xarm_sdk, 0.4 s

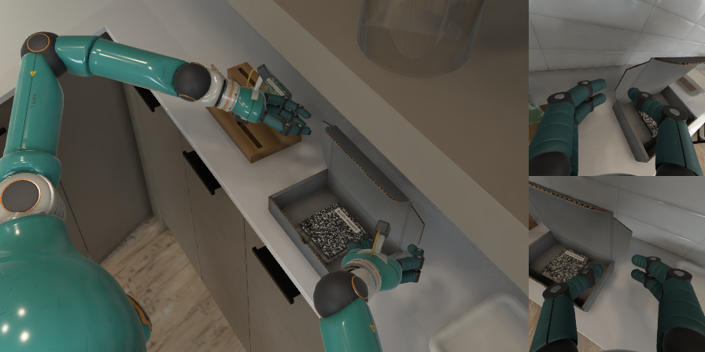R 571 -163 161, 77 33 -54, 47 -87 13, 40, tips 0 -29 145, 12 28 146, -12 28 147. L 619 175 154, 74 -53 -42, -46 -85 26, 30, tips 0 24 145, 12 -23 147, -12 -23 147. Base. Camera 91 -538 1002, 35 56 -75, 85 -53 0
right.set_servo_cartesian([571.5, -163.3, 160.8, 166.9, -56.1, 39.1])
right.set_gripper_position(268)
right.move_thumb(0.0, -28.6, 145.2)
right.move_index(11.5, 28.4, 146.4)
right.move_middle(-11.5, 28.1, 146.5)
left.set_servo_cartesian([618.5, 174.8, 154.1, 147.6, -60.4, 0.6])
left.set_gripper_position(203)
left.move_thumb(0.0, 24.3, 145.3)
left.move_index(11.5, -22.9, 146.7)
left.move_middle(-11.5, -22.9, 146.8)
base.move(0.0, 0.0, 0.0)

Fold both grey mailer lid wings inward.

right.set_servo_cartesian([622.7, -183.1, 154.6, 212.2, -59.6, -0.1])
right.set_gripper_position(270)
right.move_thumb(0.0, -28.7, 145.4)
right.move_middle(-11.5, 28.4, 146.2)
left.set_servo_cartesian([623.9, 176.3, 153.1, 147.6, -60.3, 0.1])
left.set_gripper_position(204)
left.move_thumb(0.0, 23.6, 145.5)
left.move_index(11.5, -22.5, 146.5)
left.move_middle(-11.5, -22.5, 146.6)
